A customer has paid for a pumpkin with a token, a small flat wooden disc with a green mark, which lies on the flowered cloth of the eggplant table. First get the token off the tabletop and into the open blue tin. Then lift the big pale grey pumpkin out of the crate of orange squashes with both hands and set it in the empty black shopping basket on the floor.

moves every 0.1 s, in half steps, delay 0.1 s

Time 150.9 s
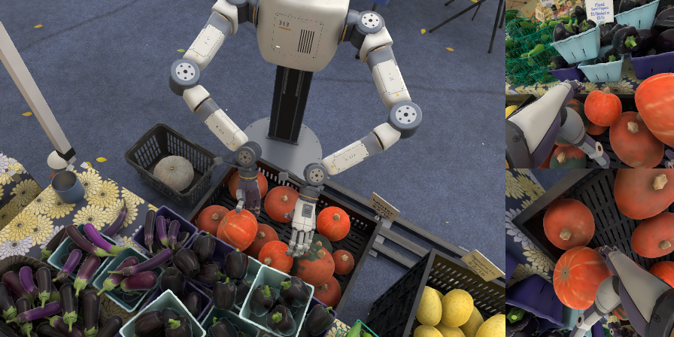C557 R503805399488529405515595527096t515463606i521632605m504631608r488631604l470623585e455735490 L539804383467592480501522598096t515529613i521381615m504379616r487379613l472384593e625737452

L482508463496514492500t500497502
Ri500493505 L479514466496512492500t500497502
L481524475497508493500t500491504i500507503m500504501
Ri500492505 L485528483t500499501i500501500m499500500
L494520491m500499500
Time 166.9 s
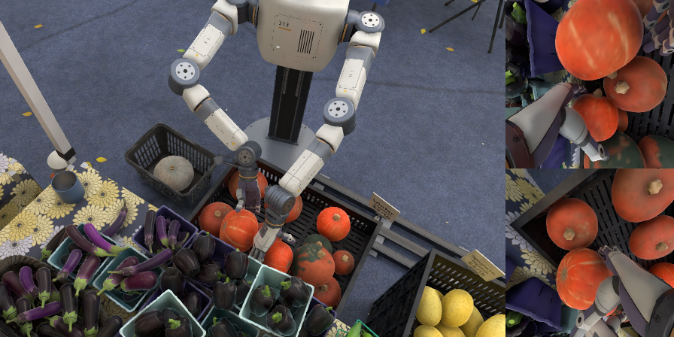C557 R503805400488531406516594529096t515463606i521630606m504631608r488631604l470624584e455735490 L531811375548584473585464539096t515521618i521386619m504385620r487384617l472388597e581735453

L503452509499484512500
L506458509500482514500
L509464508501480516500
L510466507501478516500
L509472508500478517500
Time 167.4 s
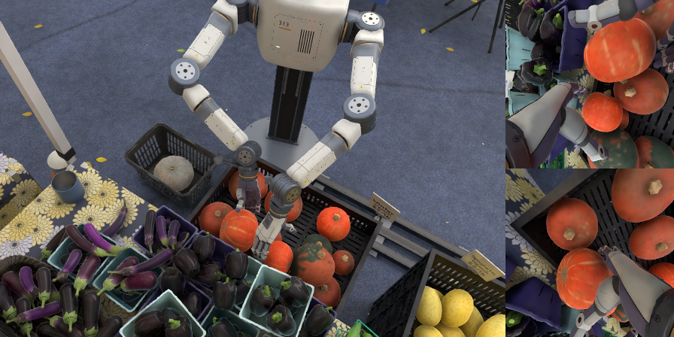C557 R503805400488531406515594529096t515463606i521630607m504631608r488631604l470624584e455735490 L532800377541589480582474552096t515521618i521386619m504385620r487384617l472388597e593726449

L511480512500478517500t500495503i500507504m500506504r500507504l500510507
L511490515499476519500t500489505i500513506m500512505r500513505l501515509
L512498518499474519500t500488505i500513505m500512504r500513504l501514508
L512502518501474520500t500490504i500512503m500512502r500512502
L512500518501474520500t500494502i500511501m500512501r500513500l500502501
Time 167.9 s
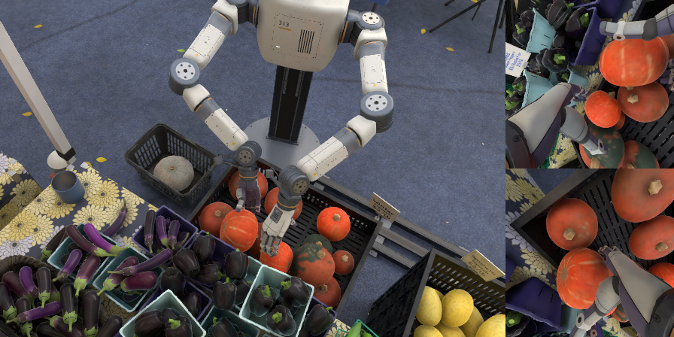C557 R503805400488531406515594529096t515463606i521630606m504631608r488631604l470624584e455735490 L534797381530594487572487568096t515511623i521398625m504396625r487397622l472402606e604723448

Ri500490507 L512500518501472520500t500496501i500513500m500513500r500512500l500502501
L512500521499472519500t500495500i500512500m500512500r500511500l500511503
L514500519499474519500t500489500i500510500m500511500r500505500l500511503
L514500519500474522500t500488500i500505500m500505500r500505500
L512502518500474522500t500489500i500503500m500504500r500504500
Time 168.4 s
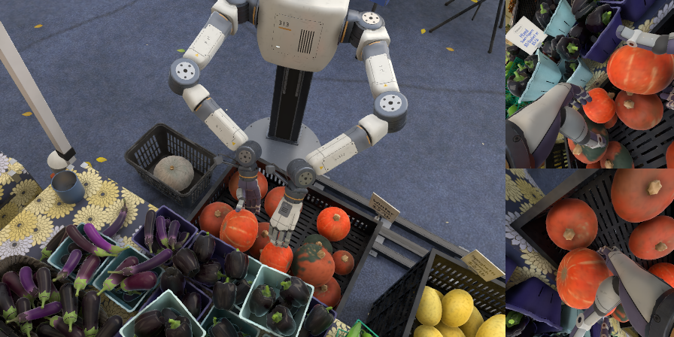C557 R503805400489531406516594529096t515463606i521630607m504631608r488631604l470624584e455735490 L537797386517598491557497582073t515502625i521414625m504413625r488412622l472412609e612723448

L511502520501474520500t500497500i500503500r500504500
Ri500489506 L514502519501474520500t501483499i500511499m500507499
L514502519499472519500t500496500i500502500m500501500e530508506
L512506518499474519500t501481498i500507499m500505499e525508505
L510510521501474520500t499505500i500493500m499497500
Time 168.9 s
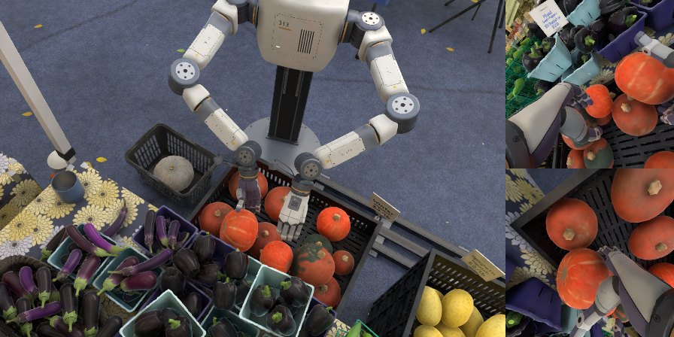C557 R503806400489531406516594529096t515463606i521630607m504631608r488631604l470624584e455735490 L539797391501600493536507593047t516484624i521424625m505420625r488416622l472414609e621726450

L510518521501474520500
L506520519498474520500
L506526519498474520500
L505528518501472520500
L505530518501472520500
